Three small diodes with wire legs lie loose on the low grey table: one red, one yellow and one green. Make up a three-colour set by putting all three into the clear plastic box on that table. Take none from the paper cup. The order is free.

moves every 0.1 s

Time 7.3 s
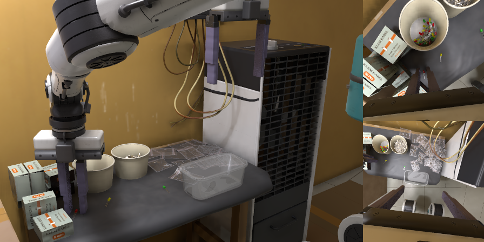C519 R533546458500600500582500557128e604481484 L447611425500600500600500503020e478510365

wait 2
L500501500500500500480
hold
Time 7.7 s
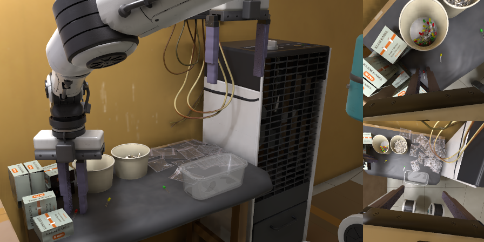C519 R533546458500600500582500557128e604481484 L447611425500600500600500503020e478510365

hold
hold
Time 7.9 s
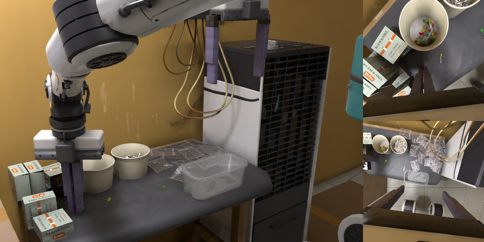C519 R533546458500600500582500557128e604481484 L447611425500600500600500503004e478510365

hold
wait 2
R506496502 L501487500
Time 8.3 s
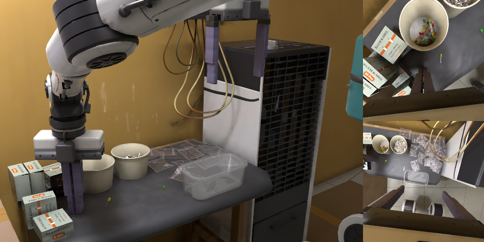C519 R533546458500600500582500557128e604481484 L447611425500600500600500503004e478510365

R512492504 L504472501500499500500
R518487505 L512460505501496501500
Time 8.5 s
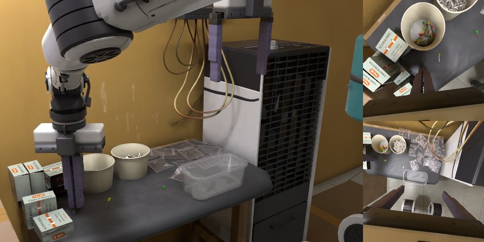C519 R536544459500600500582500557128e606480485 L448605425500600500600500504004e476507362

R521485506 L524459509500493500500
R523484507 L536467513500491499500
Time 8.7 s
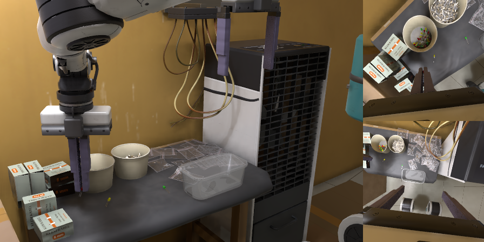C519 R539542460500600500582500557128e611479488 L451598426499600501600501507004e474503359

R523485508 L545480517500490499500
R523485507 L550491518499490500500
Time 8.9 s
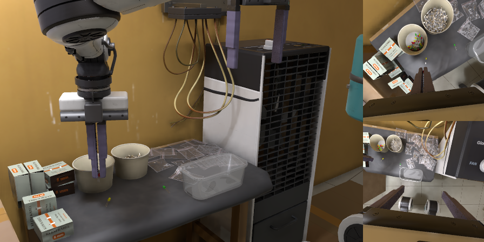C519 R545538462499600500582500557128e615477490 L463591430499600501599501516004e474502359

R524485507 L552497519499491500500
R523484507 L553500519500491499500
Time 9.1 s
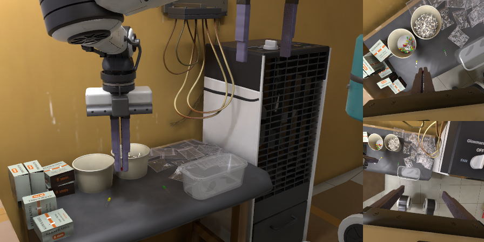C519 R551534464500600500582500557128e620476492 L474590435499600500597501523004e475503362

R522484507 L553501519500490499500
R519487506 L552501519500490500500
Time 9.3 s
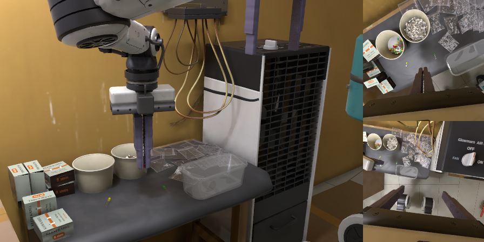C519 R555531465499600500582500557128e625474493 L485591439499600500595501530004e476505367

R514491505 L552501519500491500500
R508495503 L552502519500491499500
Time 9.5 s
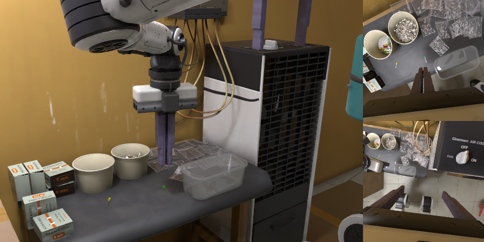C519 R558529466499600500582500557128e628474494 L494591442499600500594501535004e478507372

L550503518500490499500e514508528
L538505514501490500500
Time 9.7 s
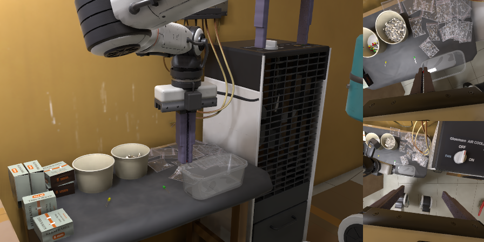C519 R559528467500600500582500557128e628473494 L508591447500600499590501543004e482509379

L525506509501491500500
L512505504
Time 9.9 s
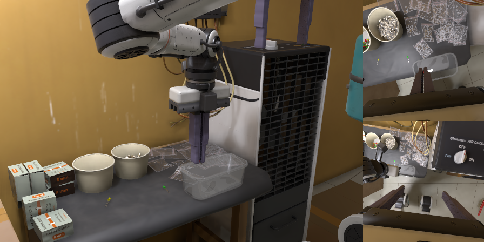C519 R559528467500600500582500557128e628473494 L513592449499600500588501548004e484511382

L504502502
hold
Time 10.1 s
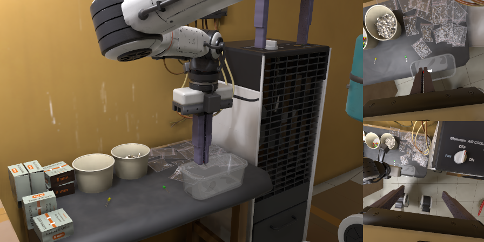C519 R559528467500600500582500557128e628473494 L515593450500600500586500550004e484511382

hold
L500518501
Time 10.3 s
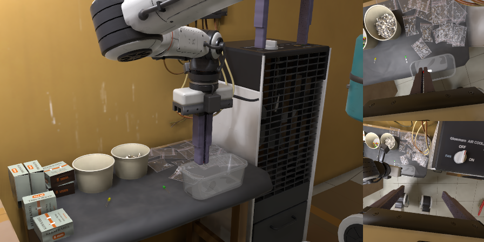C519 R559528467500600500582500557128e628473494 L515593450500600500586500550004e484511382

L500534502
L500537501
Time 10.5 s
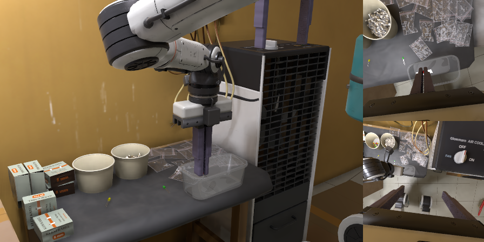C519 R559528467500600500582500557128e628473494 L515603450500600500586500550004e486514383

L499529501
L500519500
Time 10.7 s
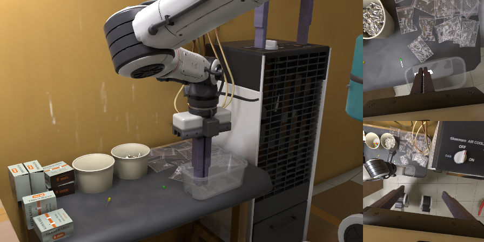C519 R559528467500600500582500557128e628473494 L515608450500600500587500550004e488517384

L500510500
L500503500500499500500
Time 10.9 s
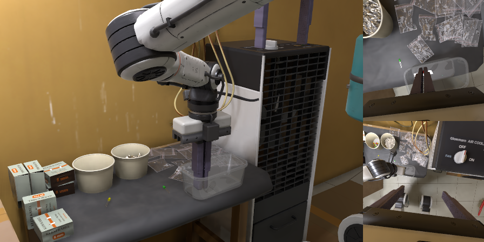C519 R559528467500600500582500557128e628473494 L515610450500600500586500550004e489518384

L500501500
hold
hold
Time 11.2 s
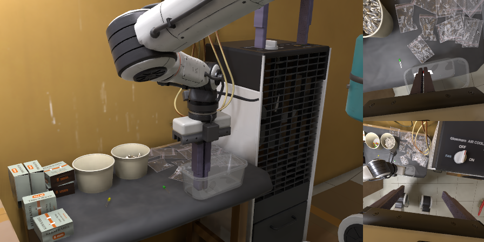C519 R559528467500600500582500557128e628473494 L515610450500600500586500551004e489518384

L500500500500500500516
hold
hold
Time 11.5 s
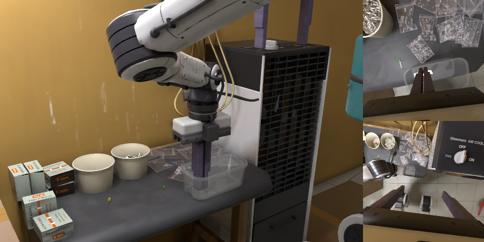C519 R559528467500600500582500557128e628473494 L515610450500600500586500551004e489518384

hold
hold
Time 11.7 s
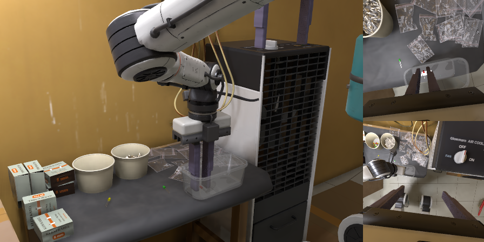C519 R559528467500600500582500557128e628473494 L515610450500600500586500551020e489518384

hold
L499484500
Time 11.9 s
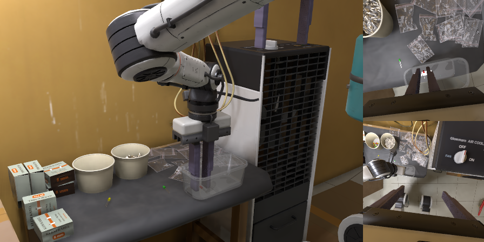C519 R559528467500600500582500557128e628473494 L515609450500600500586500551020e489518384

L498469500
L491461501
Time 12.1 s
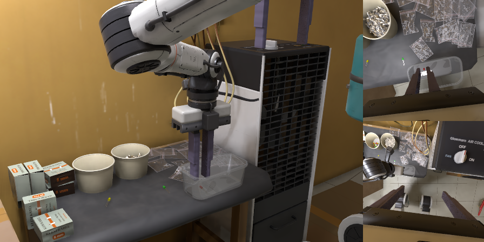C519 R559528467500600500582500557128e628473494 L514601450500600500586500551020e487515383

L484463501
L472472501
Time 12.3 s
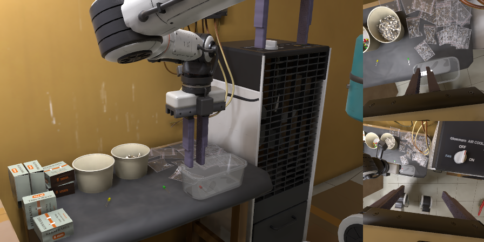C519 R559528467500600500582500557128e628473494 L509593451500600501586500551020e484512382

L463484501
L460498501
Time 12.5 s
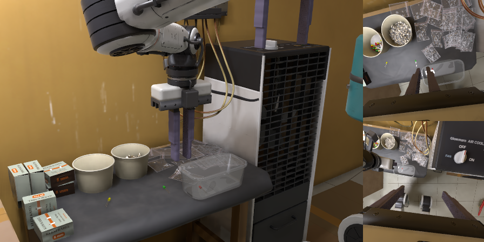C519 R559528467500600500582500557128e628474494 L503591451500600500586500551020e482509380

L464509502
L478525501
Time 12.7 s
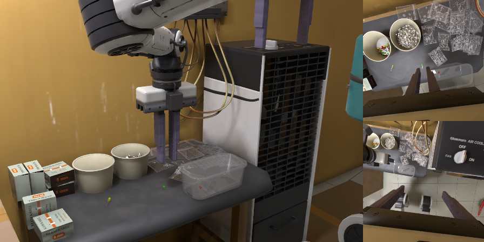C519 R559528467500600500582500557128e628473494 L493594451500600500586500551020e482509379

L492537500
L500535500
